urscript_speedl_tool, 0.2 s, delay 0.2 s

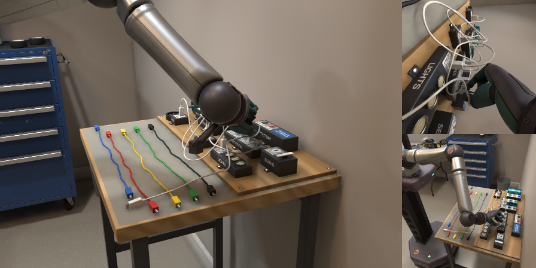R 125 308 841, 69 63 35, -35 -14 93, 0, tips 14 36 124, 16 56 126, 7 45 63, -10 43 55, -22 42 51. Base. Camera 1190, -1 34 94, 100 2 0

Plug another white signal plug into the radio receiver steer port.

speedl(in_tool([0.000, 0.000, 0.000, 0.00, 0.00, 0.00]), a=5)
rq_move(255)
set_thumb([0.005, 0.019, -0.009])
set_index([0.006, -0.019, -0.006])
set_middle([0.000, 0.000, 0.000])
set_ring([0.000, 0.000, 0.000])
set_little([0.000, 0.000, 0.000])
set_base([0.000, 0.000, 0.00])
